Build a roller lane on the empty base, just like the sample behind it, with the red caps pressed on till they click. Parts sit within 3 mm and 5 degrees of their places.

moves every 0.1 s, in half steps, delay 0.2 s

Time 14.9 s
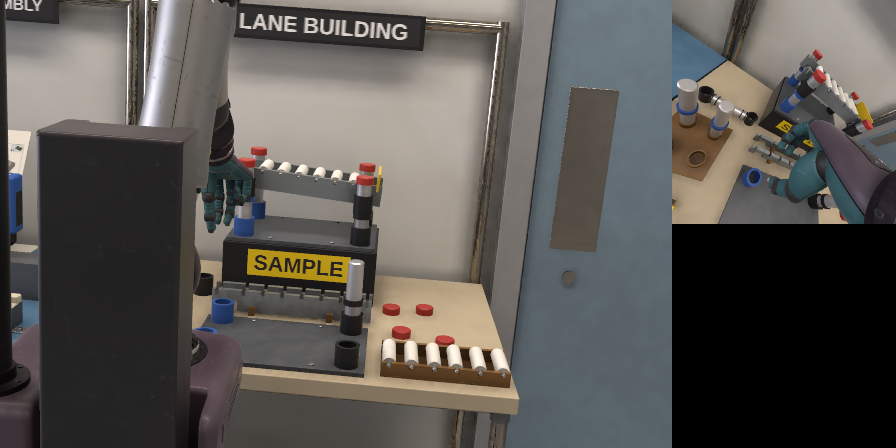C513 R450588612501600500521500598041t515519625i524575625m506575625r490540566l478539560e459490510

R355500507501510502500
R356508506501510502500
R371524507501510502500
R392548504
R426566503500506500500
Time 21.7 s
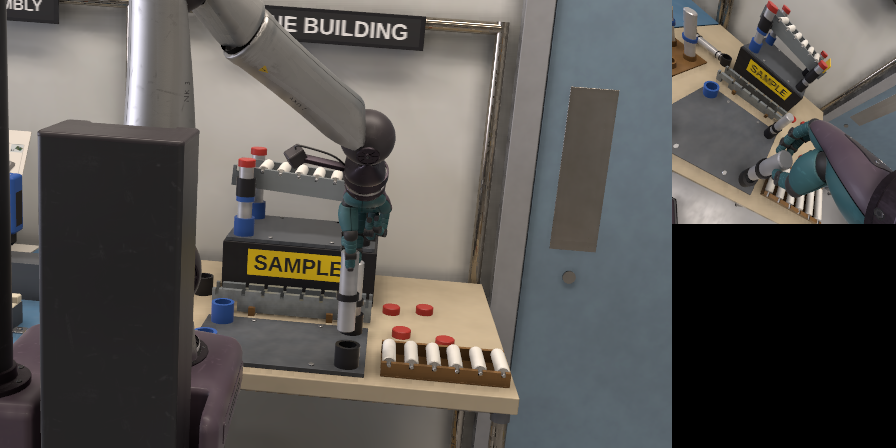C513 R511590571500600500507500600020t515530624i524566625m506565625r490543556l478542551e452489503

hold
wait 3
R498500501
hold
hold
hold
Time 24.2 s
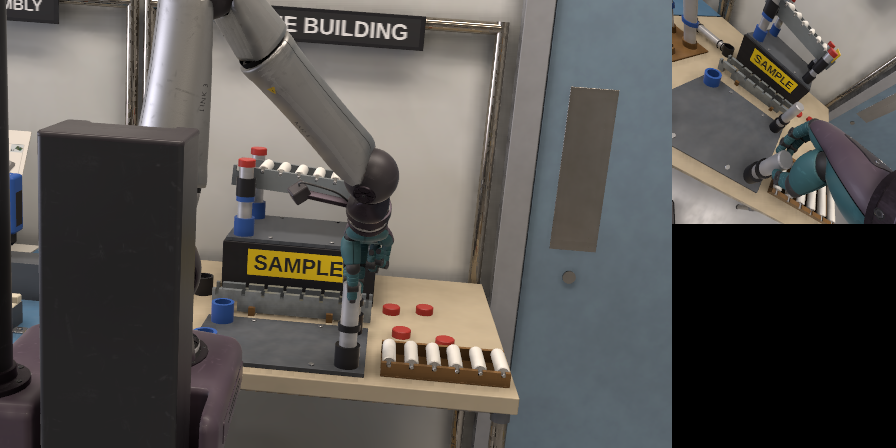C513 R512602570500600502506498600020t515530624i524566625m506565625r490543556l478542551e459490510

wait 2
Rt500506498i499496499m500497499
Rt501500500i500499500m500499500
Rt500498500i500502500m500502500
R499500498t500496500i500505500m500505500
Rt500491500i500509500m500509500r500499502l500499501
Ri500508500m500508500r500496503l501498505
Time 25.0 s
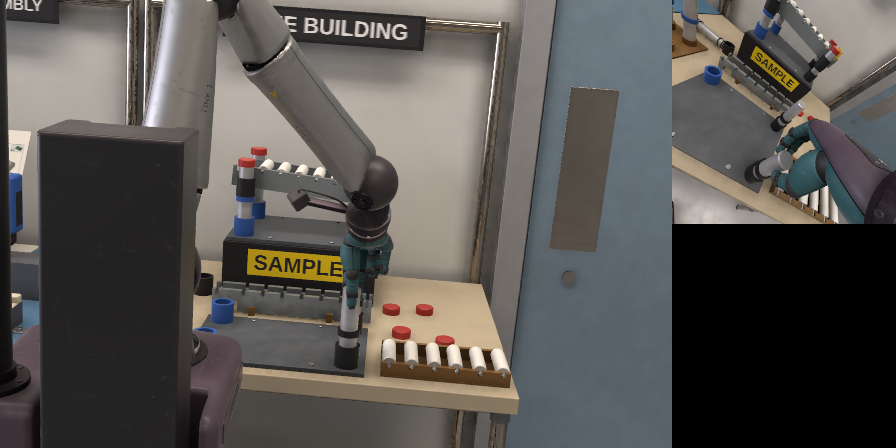C513 R512604570500600502506498600024t515527624i524567625m506566625r490543556l478542551e460490511

Ri500503500r500499505l500499503
Rt500498500r500499504l501499506
R500486500i500499500r500501505l500499504
R502464499r500499505
R487442509l500500502
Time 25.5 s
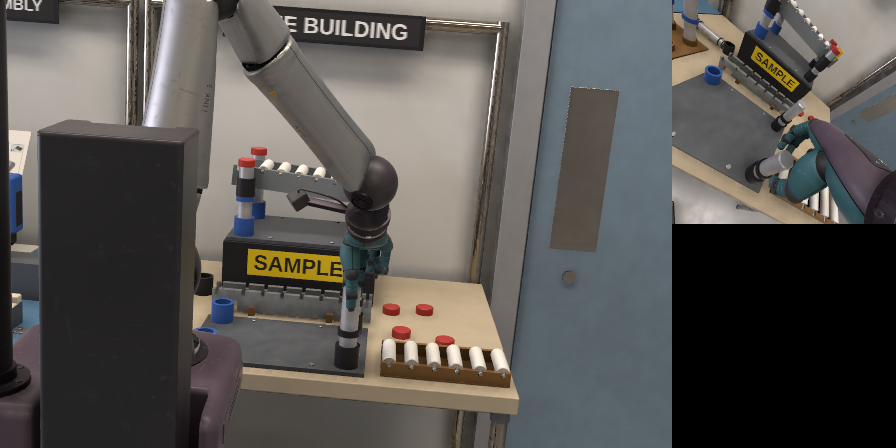C513 R512604570500600502506498600040t515519624i524574625m506575625r490541561l478540556e460490511

R461430526r500500502l501500501
R432432546498500501500r500500501
R406444563
R391460573
R384472580
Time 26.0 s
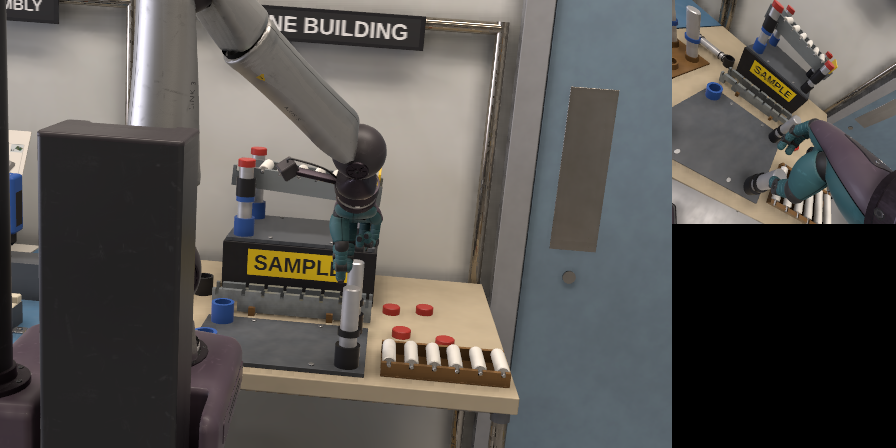C513 R506593575500600502506498600040t515519624i524574625m506575625r490540566l479539559e453489504

R381480582
R381484582
R381486582
R378486582
R378486582500500500500
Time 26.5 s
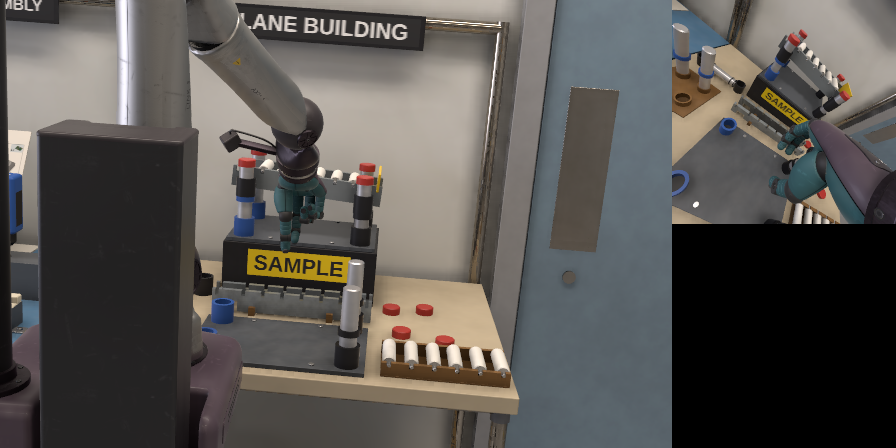C513 R480587592500600501506499600040t515519624i524574625m506575625r490540566l479539559e448488498

R378486582
R379486584
R379488584
R381490582
R380492581
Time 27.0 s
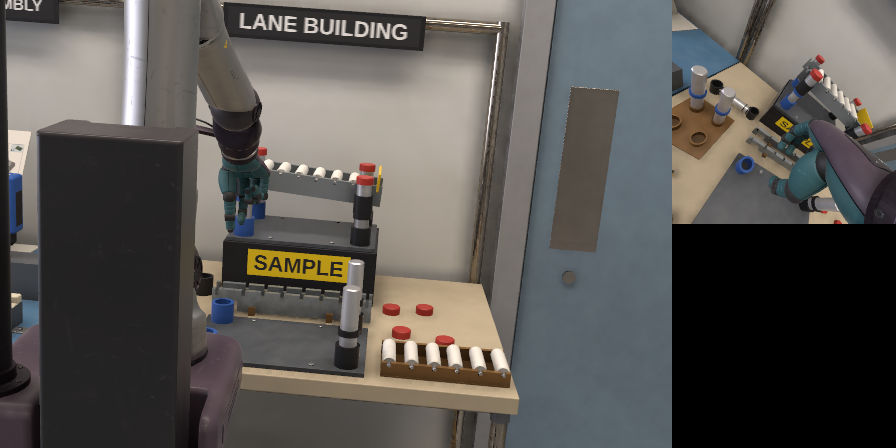C513 R456585609500600500506500600040t515519624i524574625m506575625r490540566l479539559e450489505

R381496580
R383502578
R396518572498502501500
R414542559
R440562541
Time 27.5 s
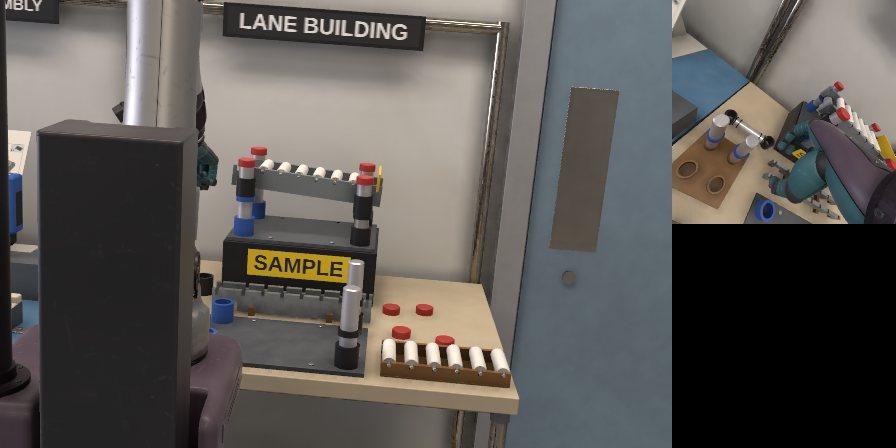C513 R434585624500600500506500600040t515519624i524574625m506575625r490540566l479539559e448491517

R466572522
R487566506
R497552500
R503534497
hold
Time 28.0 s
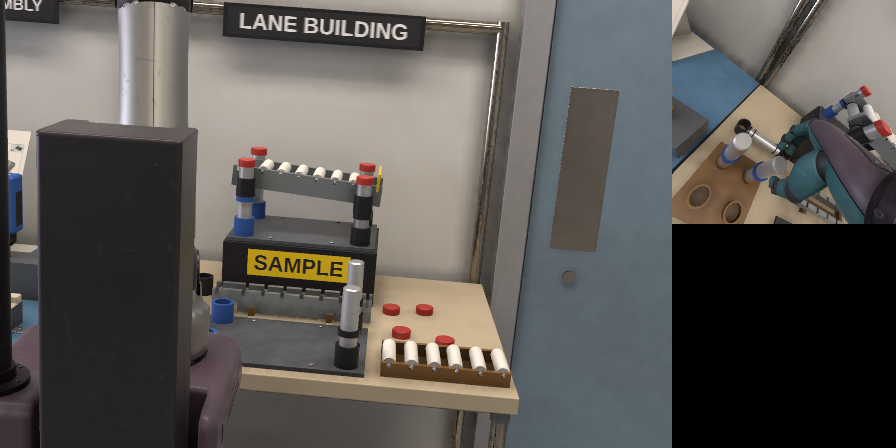C513 R424597631500600499507501600040t515519624i524574625m506575625r490540566l479539559e441495531

R503506497
hold
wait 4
R503498497
hold
hold
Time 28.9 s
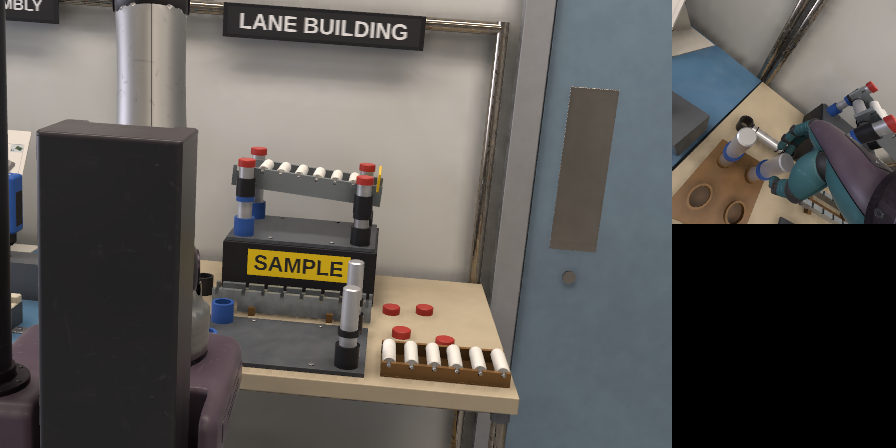C513 R424600631500600499507501600040t515519624i524574625m506575625r490540566l479539559e440496533

R503498497t500505500i500495500m500496500
hold
Rm500496500
Rt500504500i500495500m500496500
Rt500504500m500496500
Rt500504500i500495500m500496500
Rt500504500i500495500m500496500
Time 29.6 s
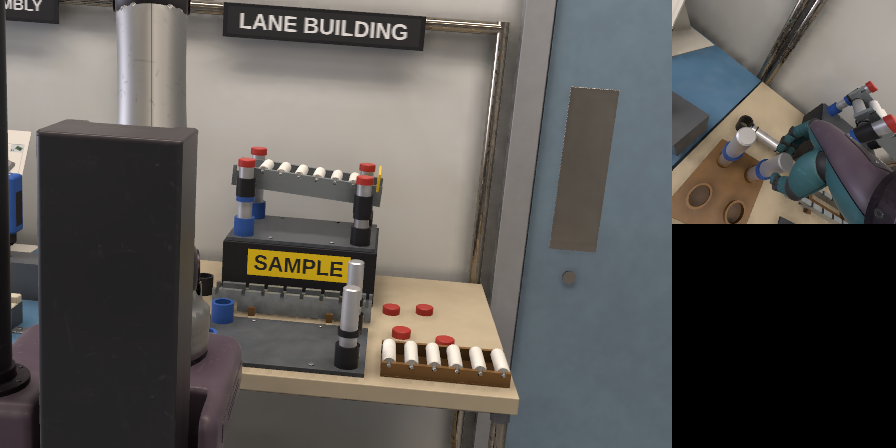C513 R424600631500600499507501600028t515525624i524567625m506569625r490540566l479539559e440496533

Rt500504500i500495500m500496500
Rt500499500i500501500m500496500
Rt500505499i499498500m500499500
Rt501511497i499496498m500498498r500500498l500500498
Rt501512497i499495498m500497498r500500497
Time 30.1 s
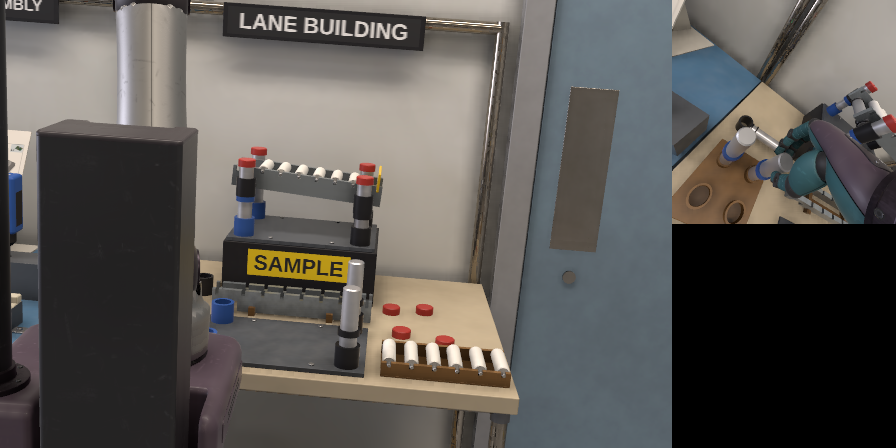C513 R424600631500600499507501600023t515526625i524564626m506565626r490540566l479539559e440496533

Ri499495498l501500497
Ri499494499m500495499r500500497e480500496
Rt501510498r500500497l501500498e465502493
Rl500500498e455502491
Rt501511497i499494498m500495498r500500497l500500498e455504491
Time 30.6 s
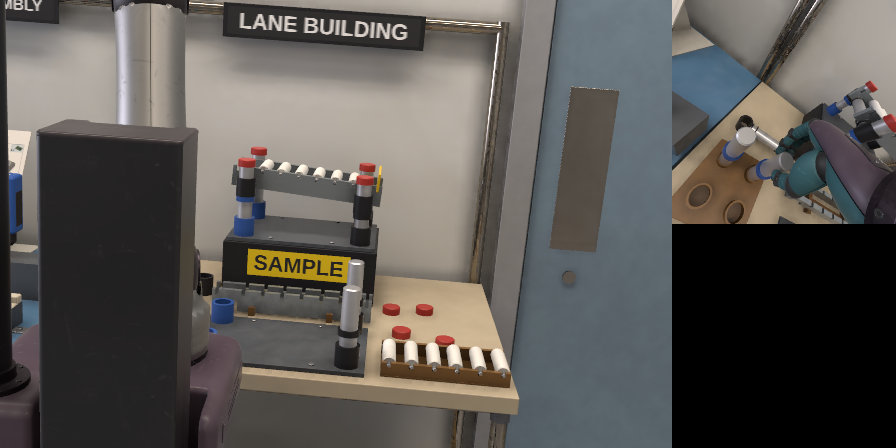C513 R424600631500600499507501600021t515528624i524564625m506566625r490540562l479539556e439496533

Rt501512497i499494498l500500498e457506493
Rm500495498r500501497l500501498e457506493
Rl500501498e455508494
Re454508493
Rt501513496i499493498m500494498r499501499l500501499e452510494
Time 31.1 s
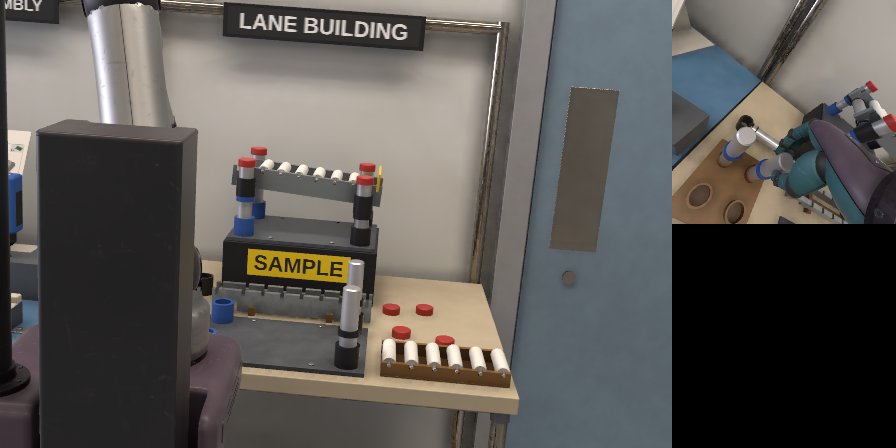C513 R424600631500600499507501600021t515528624i524563625m506565625r491540558l479540553e431497531

Rl500501499e452512494
Rr499501499e451514492
Re449518494
Re447520493
Rt501513497r500502499e442524495
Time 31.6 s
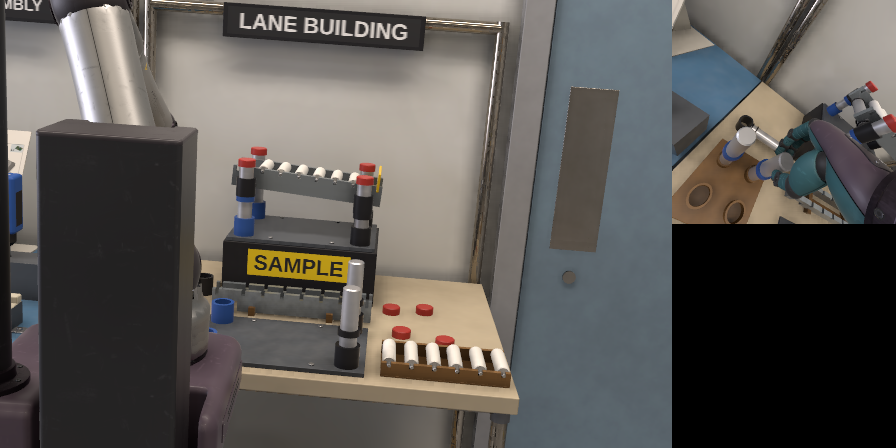C513 R424600631500600499507501600021t515528624i524563625m506565625r490542556l478542551e421499530

Re438528496
Re435532495
Re431538497
R502500499e425546496
Re419554499
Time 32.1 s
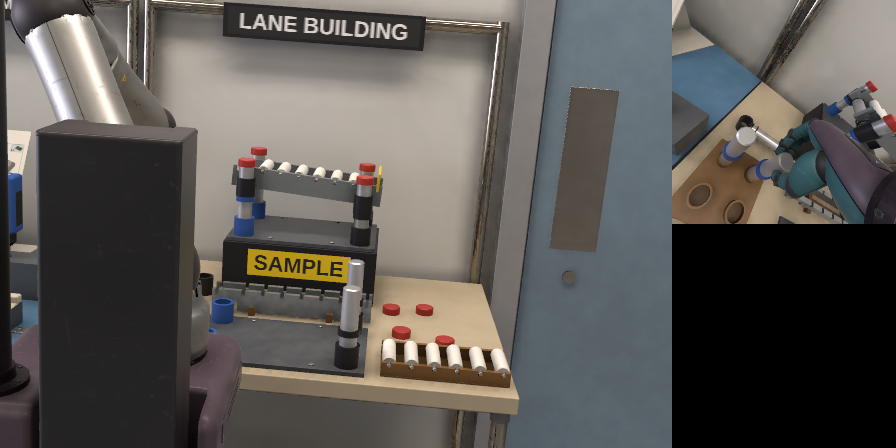C513 R424600631500600499507501600021t515528624i524563625m506565625r490543556l478542551e407505529

Re415564500
Rt502514496e412574502
R502494499e418578503
R502476499e444556496
R505454493e473524487
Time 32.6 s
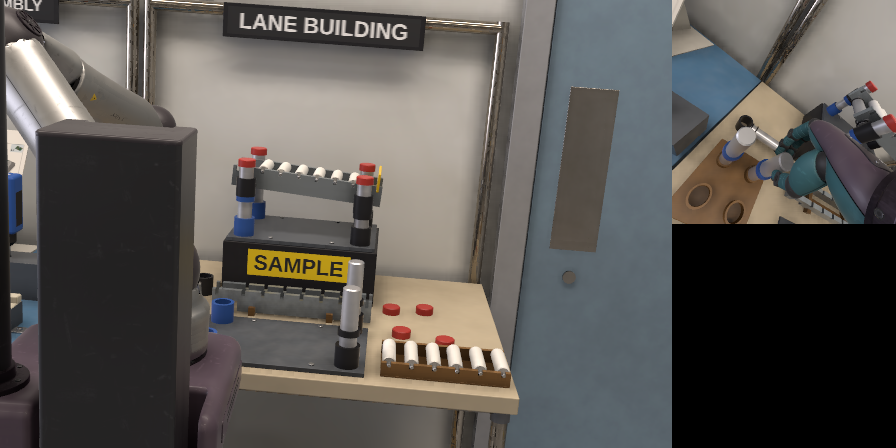C513 R424600631500600499507501600021t515528624i524563625m506565625r490543556l478542551e391518529

R513434478501498502500e499488472
R524428455500494500500
R541434425500490500500
R555444399500486500500e544430419
R565458380500484500500e554428410
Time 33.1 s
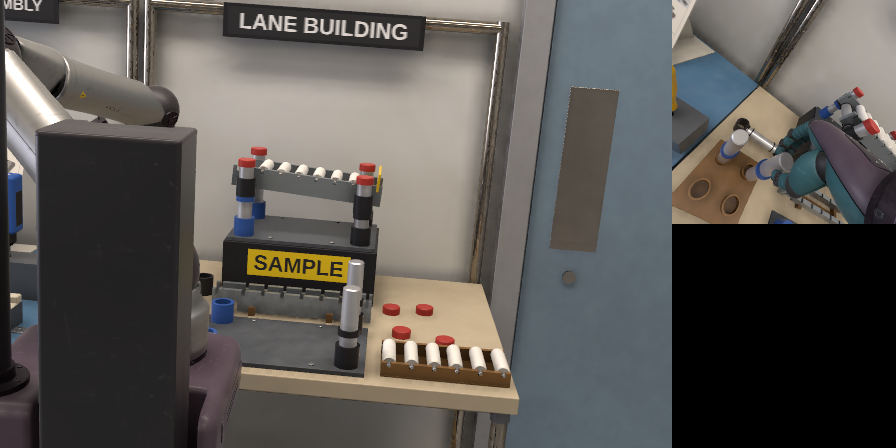C513 R426590627500600500505500600021t515529624i524563625m506565625r490543556l478542551e388519525

R570468370498484501500e556434406
R570478367498482501500e556444406
R570484367497482500500
R570488367497482500500
R571494369497484500500e512490434
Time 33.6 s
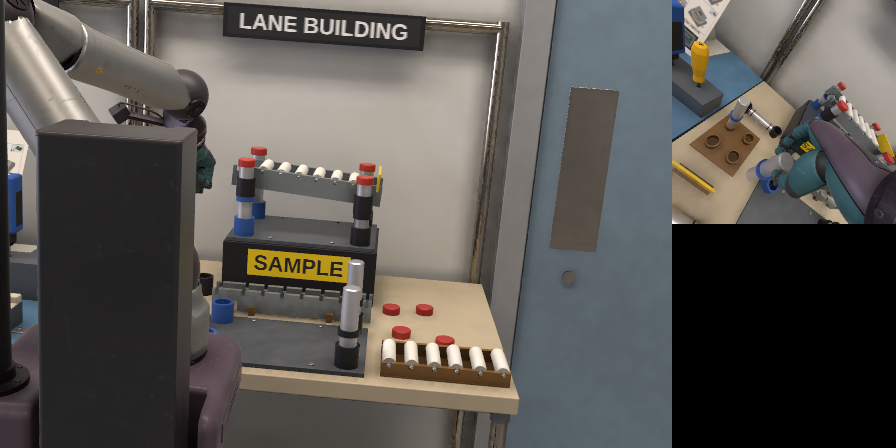C513 R439582604499600501494499600021t515529624i524563625m506565625r490543556l478542551e398505507

R568506371497484500500e484510463
R562518382498484501500e462526499
R544534414e464524523
R529542448500492500500e482512529
R516534476e497500521
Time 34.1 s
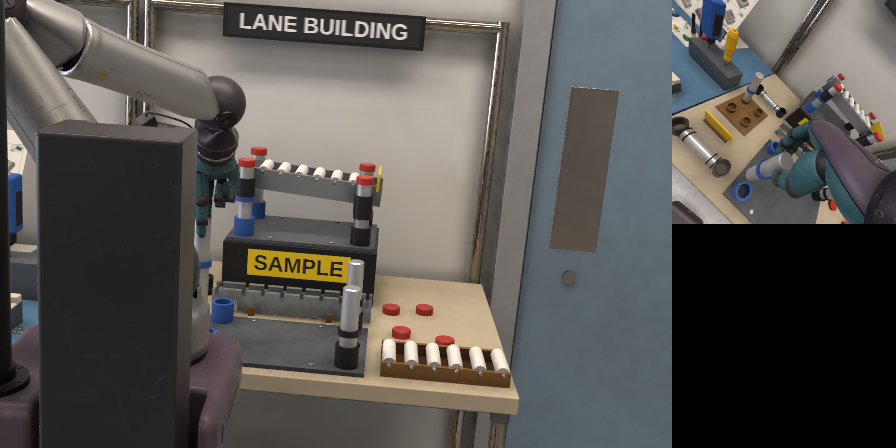C513 R453584577499600500482500598021t515529624i524563625m506565625r490543556l478542551e399504496

Re504498510
R505506496499500498500
hold
hold
Rm499493497
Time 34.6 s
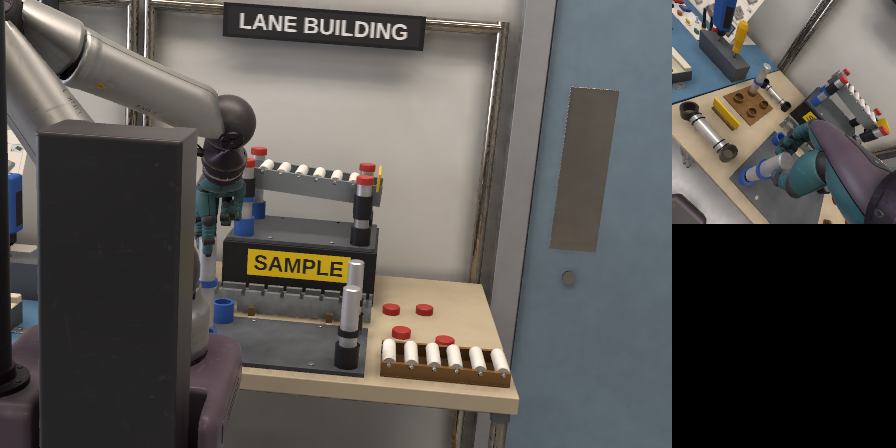C513 R454588574500600500480500598021t515529624i524563625m506565625r490543556l478542551e398505499

hold
R503500497
R503508497503500500500
R503518497
R503524497
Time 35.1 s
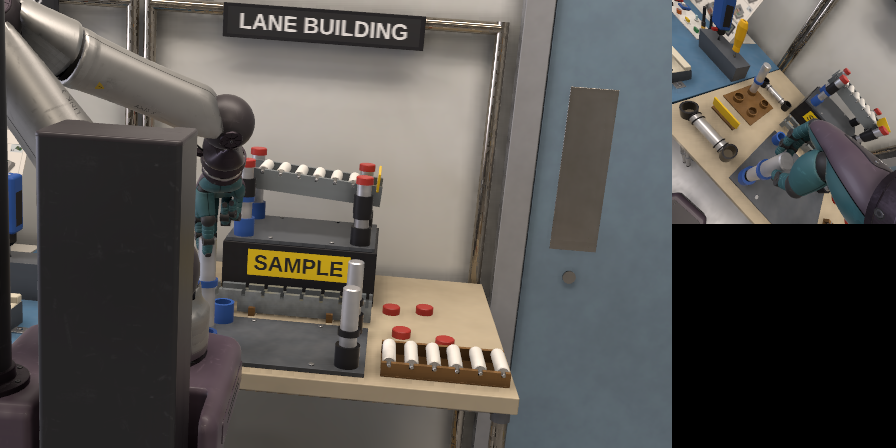C513 R454588574500600499480501598020t515529624i524563625m505565625r490543556l478542551e398505499

R503524497502500499500
R502516499
hold
R502504499
hold
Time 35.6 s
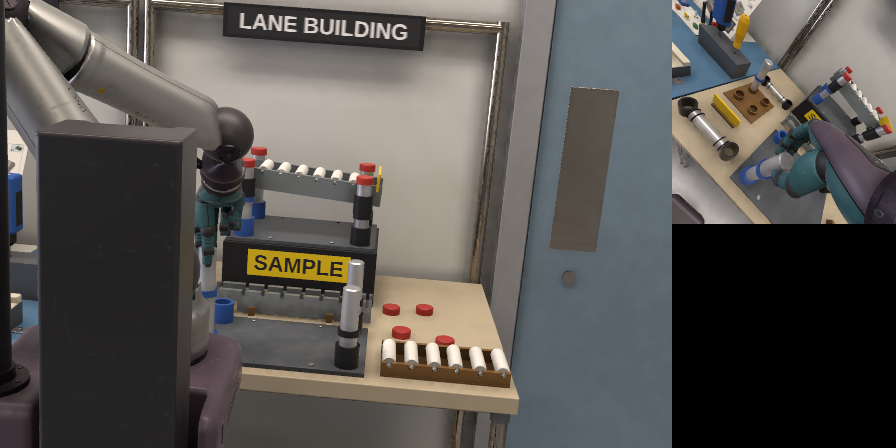C513 R454592574500600501480499598020t515529624i524563625m505565625r490543556l478542551e400503499

hold
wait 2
R502514499
R502530499
R503540497
R504538499
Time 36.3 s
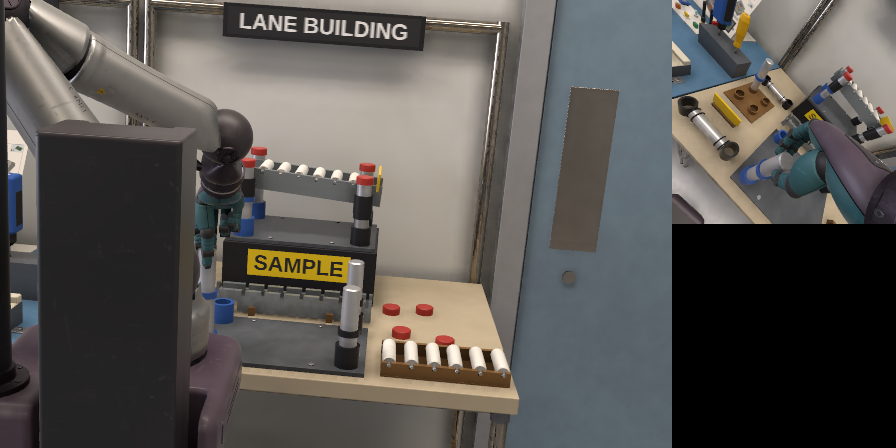C513 R454593574501600501480499598020t515529624i524563625m505565625r490543556l478542551e400503499

hold
R502512499
hold
hold
Rt500514496i499492498
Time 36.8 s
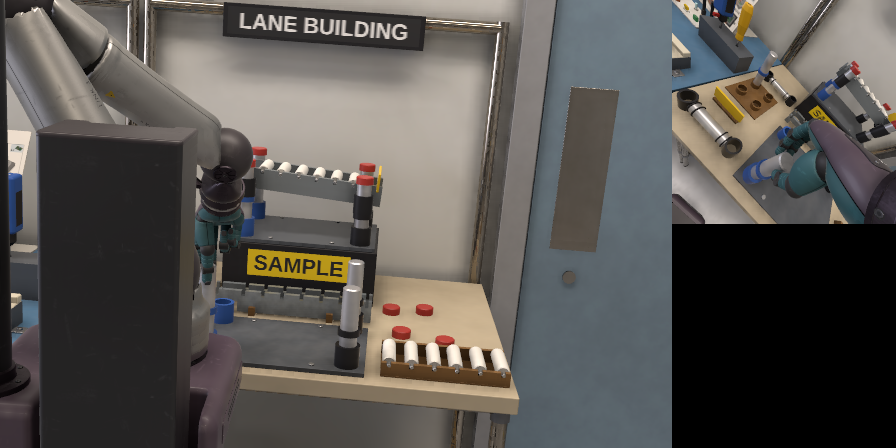C513 R454599574500600501481499598020t515529624i524563625m505565625r490543556l478542551e406500501

hold
Rt500507498i499496499m500497499
Rt501500500i499500500m500499500
Rt501498500i500503500m500502500
Rt501496500i500505500m500504500
Rt500492500i500511500m500510500r500499502l500499501
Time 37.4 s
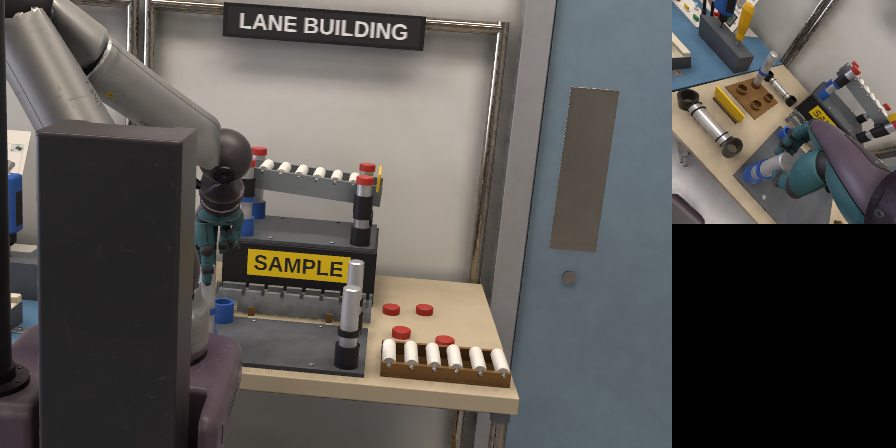C513 R454599574500600501481499598022t515527624i524564626m505565625r490543556l478542551e406500501

Rr500496503l501497503
Ri500506500m501505500r500499505l501498505
Ri500501500r500499503
R503486500r500501505l500500502
R503462500r500499505l500500502
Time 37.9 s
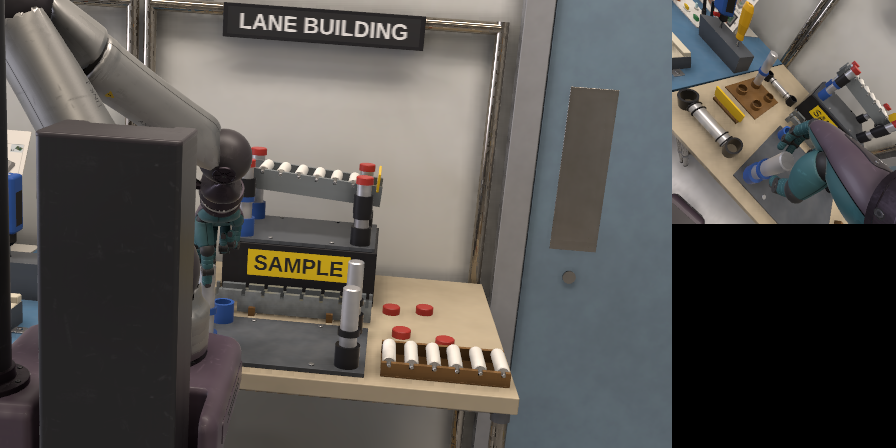C513 R454600574500600501480499598040t515519624i524575626m506575625r490541560l479539555e406500501

R491440514500502500500r500499505
R469428540500504500500r500500502l500500502
R443434568500508500500r500500501
R424448593498512501500l501500502
R415464606498514501500
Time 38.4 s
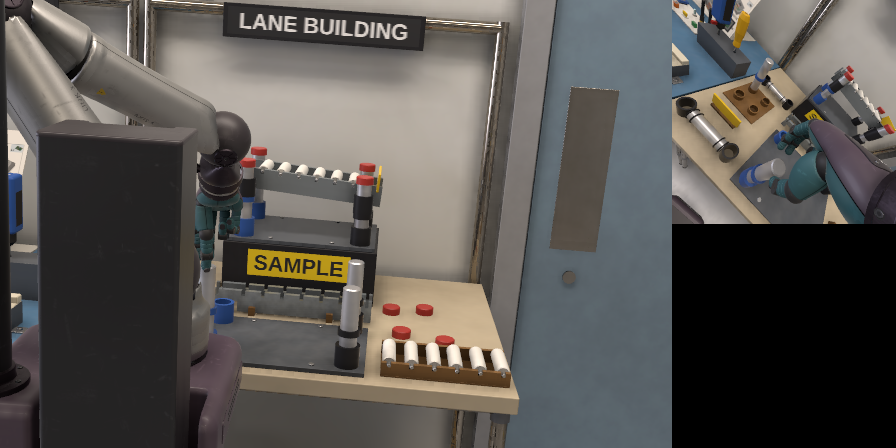C513 R452591577501600501482499598041t515519624i524574626m506575625r490540566l478539558e397506499

R410476613500516503500
R407484615501514502500
R405488617501516502500
R405492617501516502500e451556553
R407494615501516502500e452564560
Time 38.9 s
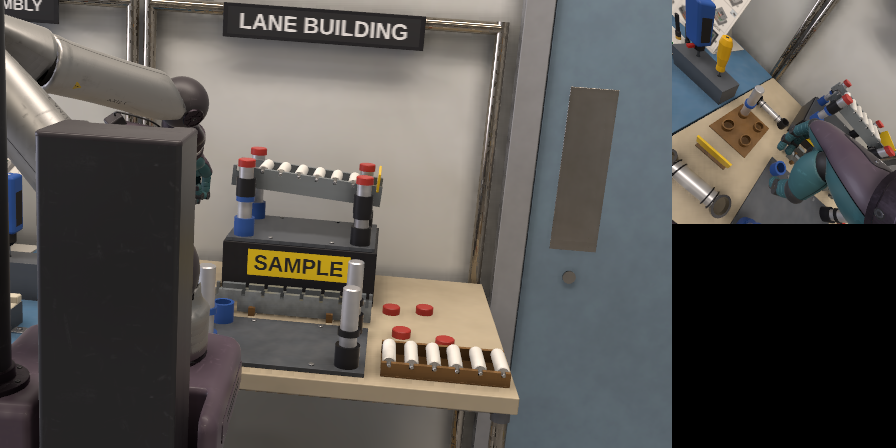C513 R434584599501600500491500600041t515519624i524574626m506575625r490540566l479539559e388514504

R408500614501514502500e454566563
R410506613501514502500e460570567
R418522603501514502500e466568564
R432546586501512502500e470566557
R452564560e477556544
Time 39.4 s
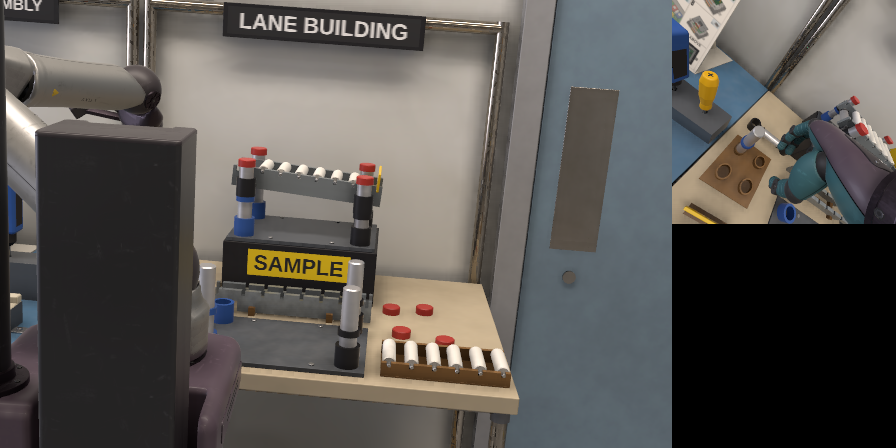C513 R417583620500600500501500600041t515519624i524574626m506575625r490540566l479539559e380524514

R475574532e482544529
R492566512
R500552500
R502534499
hold
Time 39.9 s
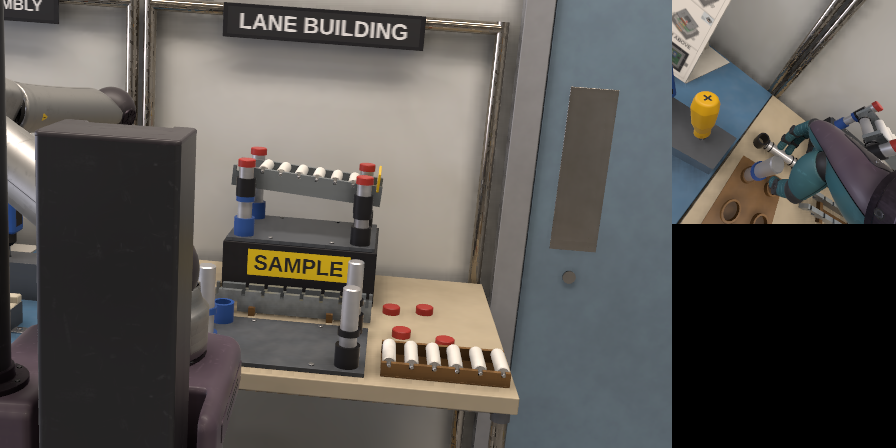C513 R407595632500600500506500600041t515519624i524574626m506575625r490540566l479539559e376535523

hold
hold
hold
Rt500505500i500494500m500496500
hold
Rt500505500i500494500m500496501
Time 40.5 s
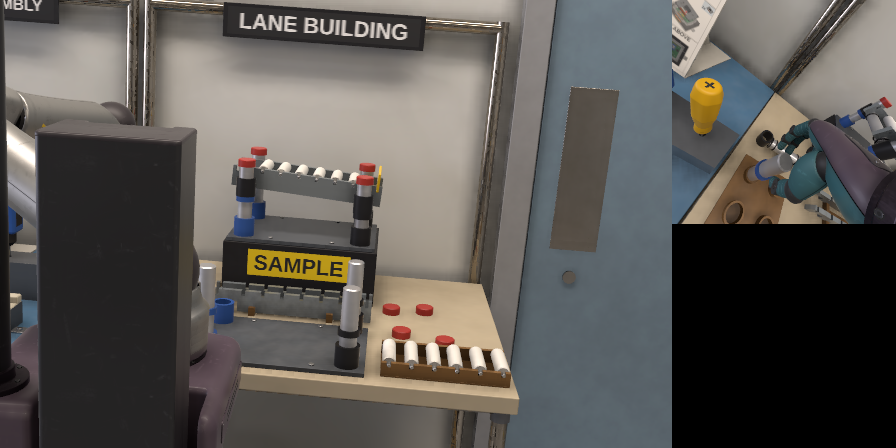C513 R407600632500600500506500600040t515519624i524574626m506575625r490540566l479539559e375536524

Rt500504500i500494500m500496501
Rt500504500i500494500m500495500
Rt500504500i500494500m500494500
Rt500501500i500494500m500494500
Rt500499500i500499500m500495500
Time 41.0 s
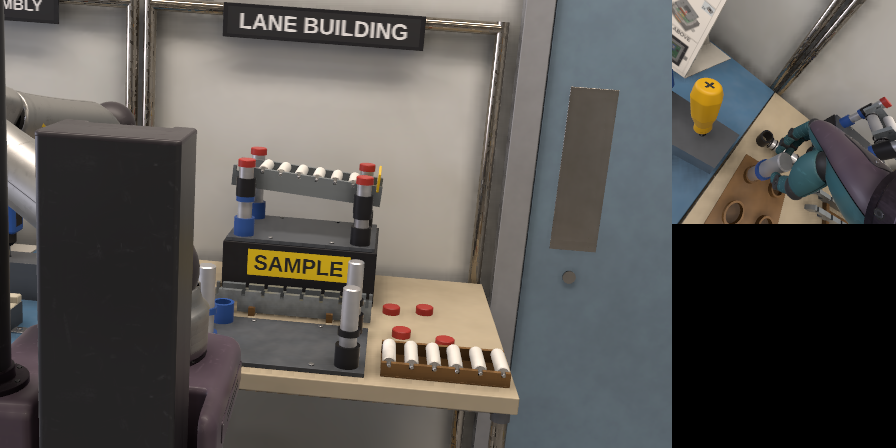C513 R407600632500600500506500600025t515525624i524564626m506567625r490540566l479539559e375536524

hold
Rt501508499i499496499m500498499
Rt501514497i499492498m500497498r500500497l500500498
Ri499493498
R503494497t501513497i499492498m500495498r500500497l501500497
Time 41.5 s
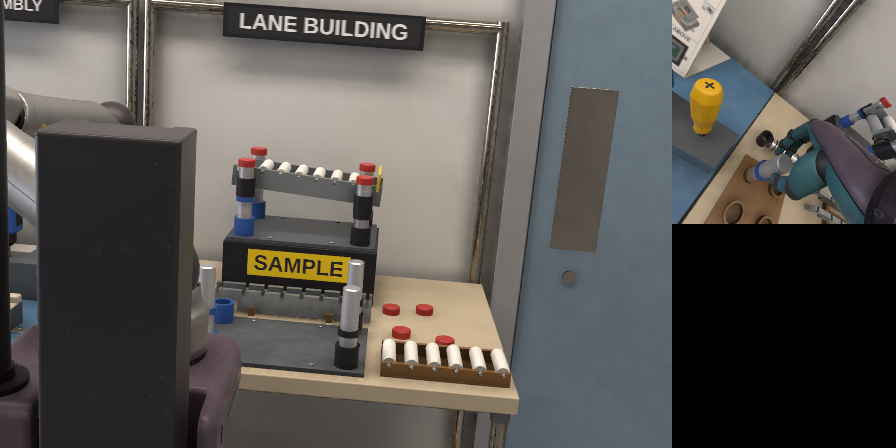C513 R407600632500600500506500600023t515524625i524562626m506563626r490540566l479539559e375536524

R503476497r500500497l501501497
R505454496r500500497
R521434490r500500497l500500498e511476491
R544424480t502513497r500500497l500500498e515468490
R577428467t502514497i498492497m499494498l500500498
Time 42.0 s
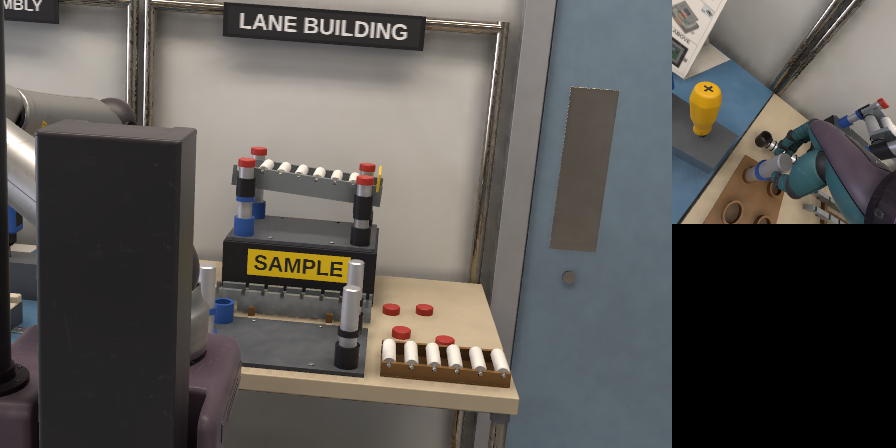C513 R407597632500600500506500600021t514526624i525561626m507563625r490540561l479540555e376535523

R607440455t502516496i498491497m499493498r500501497l500501498
R627454445l500501498e544438496
R637464441e548440501
R640472442t503516496m500494497r499501499l500501499e551442506
R640480442e555444511
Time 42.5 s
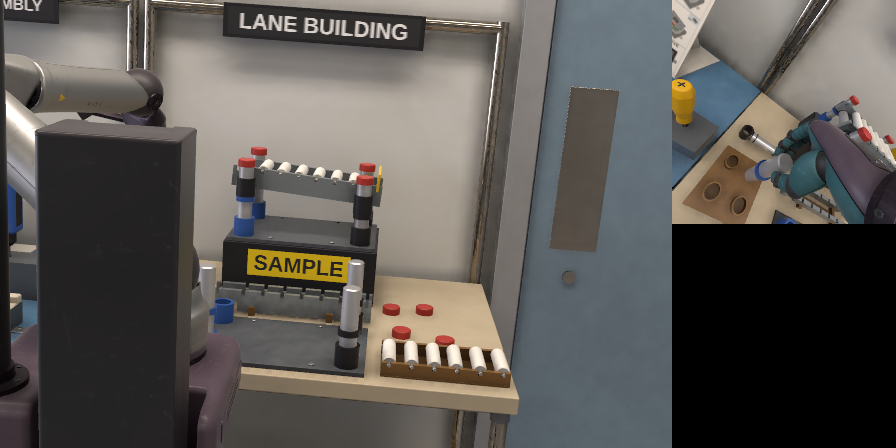C513 R422584626500600500506500600020t514526625i524561626m506563626r490541557l479541552e381525522

R637494441e558446515
R629510444r500502499e558454521
R595530457
R561542473
R528536486
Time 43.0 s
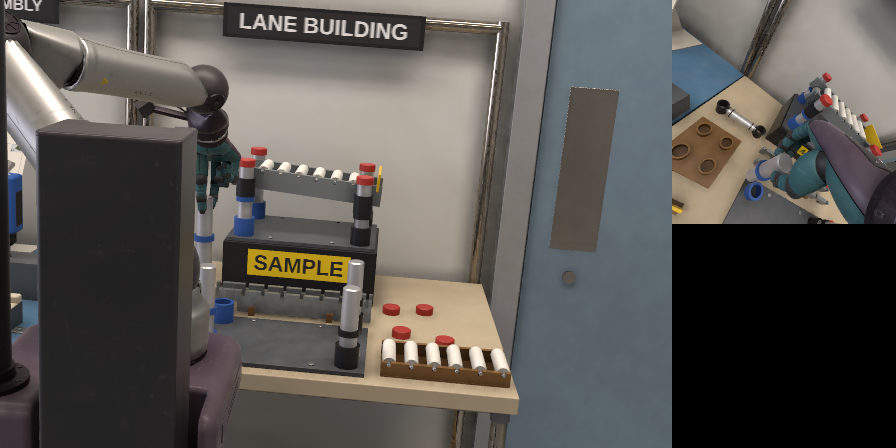C513 R449581615500600500506500600020t515526625i524561626m506562625r490542556l478542551e393514524

hold
R505506496
hold
hold
R503510497498502501500
